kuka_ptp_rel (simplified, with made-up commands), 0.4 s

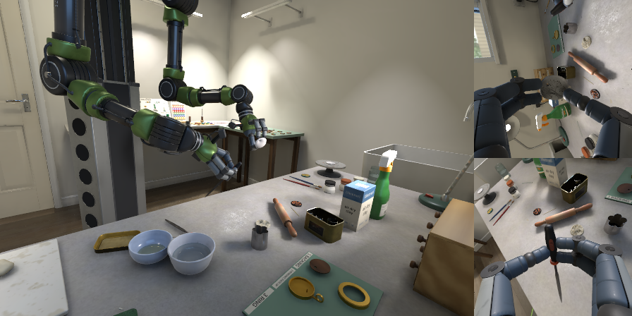R joints 2 -19 94 75 -66 30, 449 -85 148, 69 35 -64, 25 -94 -24, 6, tips 0 -12 128, 12 11 130, -12 11 130. L joints -6 -12 106 15 -73 -49, 497 59 221, 58 -70 -42, -19 39 -90, 29, tips 0 23 128, 12 -23 131, -12 -23 130. Torso joints 775. Base. Camera 642 -701 360, -28 93 -25, 95 30 5

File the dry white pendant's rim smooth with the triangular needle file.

R: PTP_REL {A1 1.44, A2 6.30, A3 -9.20, A4 17.38, A5 4.39, A6 12.65}
R: GRIP(0.0)
L: GRIP(13.7)
